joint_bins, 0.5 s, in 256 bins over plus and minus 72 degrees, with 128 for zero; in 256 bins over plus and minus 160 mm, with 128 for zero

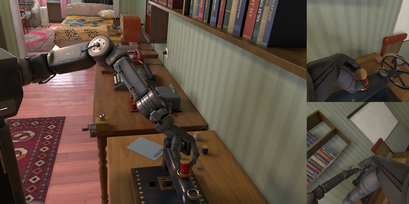R joints 42 37 -11 143 -114 62 -71, 407 -38 485, -3 100 -4, 100 3 -4, 81, tips 13 -10 103, 18 89 104, 3 90 105, -11 90 102, -24 88 86. L joints -62 146 32 66 85 -22 108, 755 343 271, 47 -41 -78, -67 -74 -1, 20, tips 14 -21 105, 20 -55 105, 5 -54 105, -9 -36 47, -18 -35 43. Torso joints 705. Camera 1065 -144 741, -61 66 -44, 72 69 5

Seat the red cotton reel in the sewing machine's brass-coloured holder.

128 128 128 128 128 128 128 255 128 128 128 128 128 128 128 128 128 128 128 128 128 128 128 132 126 129 130 133 122 120 17 127 129 128 128 128 128 128 128 128 128 128 128 128 128 128 128
